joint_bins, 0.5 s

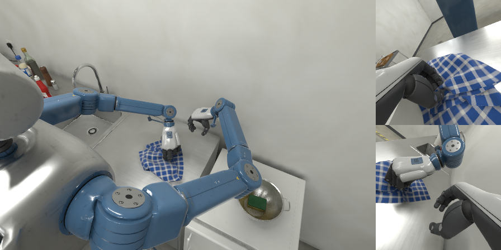R joints 56 29 -60 68 91 -68 -61, 817 -132 191, 1 2 -100, 9 100 2, 48, tips 21 32 177, 34 101 178, 9 101 178, -14 57 94, -30 55 85. L joints 63 16 -92 66 108 -77 -103, 636 -12 83, -2 0 -100, 83 56 -2, 5, tips 22 -57 173, 33 -84 176, 9 -83 175, -14 -57 89, -30 -56 80. Torso joints 636. Camera -10 -437 1149, 63 29 -72, 45 -89 3

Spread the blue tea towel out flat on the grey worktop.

128 128 128 128 128 128 128 89 128 128 128 128 128 128 128 128 128 128 128 128 128 128 128 128 128 128 128 128 128 128 16 127 140 133 129 123 130 128 123 131 128 127 123 128 127 125 128
